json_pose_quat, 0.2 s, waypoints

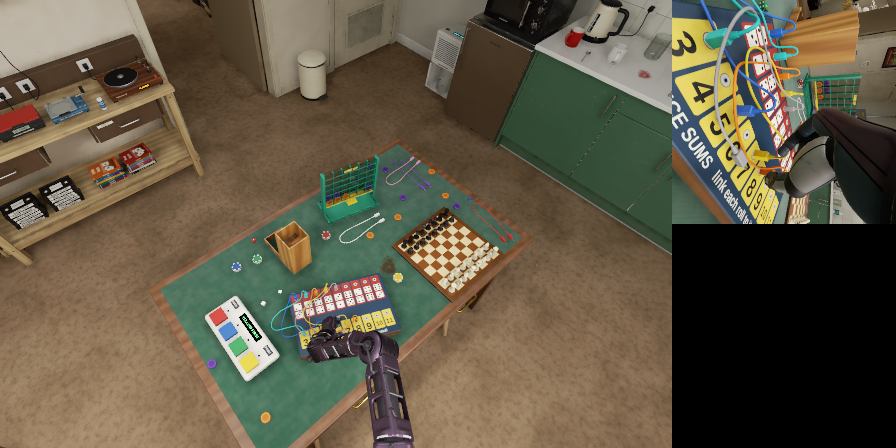R 336 -595 108, -51 -37 -78, 59 -81 0, 12, tips 13 22 104, 13 57 106, 5 36 62, -8 34 56, -18 33 50. Base. Camera 190 -106 1472, 18 -56 -81, -95 -31 0
{"arm": {"position": [0.336, -0.595, 0.108], "rotation": [0.105, 0.896, 0.292, -0.317], "gripper": 0.012, "thumb": [0.013, 0.022, 0.104], "index": [0.013, 0.057, 0.106], "middle": [0.005, 0.036, 0.062], "ring": [-0.008, 0.034, 0.056], "little": [-0.018, 0.033, 0.050]}, "base": [0.000, 0.000, 0.000]}

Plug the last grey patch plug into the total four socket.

{"arm": {"position": [0.334, -0.598, 0.080], "rotation": [0.108, 0.893, 0.301, -0.316], "index": [0.012, 0.056, 0.106], "ring": [-0.008, 0.034, 0.055]}}
